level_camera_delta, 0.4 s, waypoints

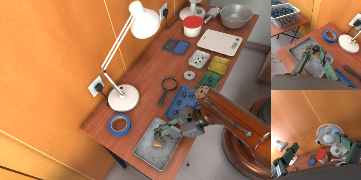R 484 480 1052, -94 7 33, 34 31 89, 138. L -20 734 292, -78 63 0, 0 0 100, 27. Camera 837, -13 81 58, 99 16 0

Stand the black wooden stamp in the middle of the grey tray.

R500500500 L500503498500499500491
